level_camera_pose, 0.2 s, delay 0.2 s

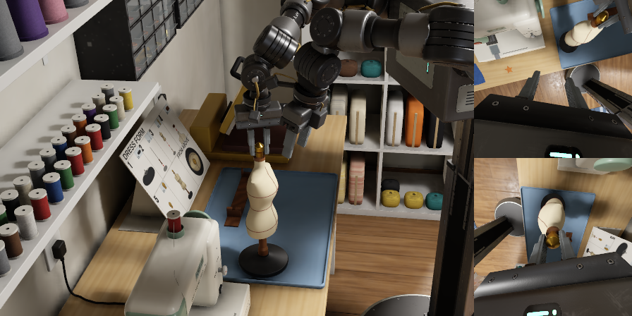R 16 800 1444, 0 100 0, -99 0 -12, 24. L 93 693 1258, -21 97 15, 60 0 80, 50. Base. Camera 1167, -2 50 87, 100 5 0
R504700611500600500401500488024 L523673564479597515560500580050 B500500500

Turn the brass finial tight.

R504700611500600500437500578000
